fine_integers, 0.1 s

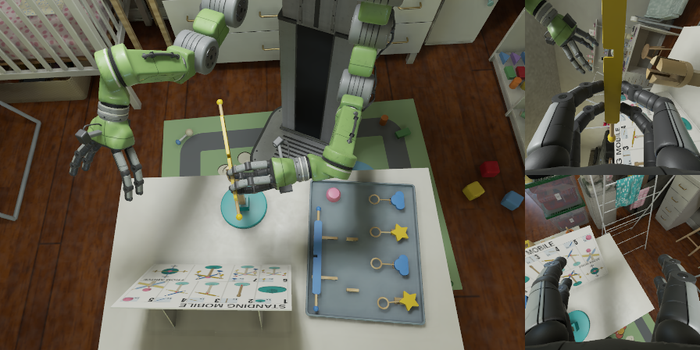R 728 -198 419, 71 0 -71, 0 -100 0, 126, tips 18 -74 147, 18 74 147, -18 74 147, -18 -74 147. L 590 40 329, 55 -83 -3, -15 -7 -99, 17, tips 19 16 146, 18 -17 146, -18 -16 146, -18 17 145. Base. Camera 872 306 1201, -34 -22 -91, -42 91 -7
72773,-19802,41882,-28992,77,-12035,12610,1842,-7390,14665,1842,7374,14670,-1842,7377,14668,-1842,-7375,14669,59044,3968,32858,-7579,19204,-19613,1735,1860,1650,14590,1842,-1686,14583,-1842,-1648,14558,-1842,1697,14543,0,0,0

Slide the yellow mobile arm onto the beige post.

72736,-19810,41910,-28990,70,-12040,12610,1842,-7381,14668,1842,7362,14675,-1842,7362,14674,-1842,-7362,14675,60302,3576,31909,-4475,19867,-19861,262,1854,-914,13259,1842,1905,12561,-1842,1831,12665,-1842,-1598,12753,-21,-13,1
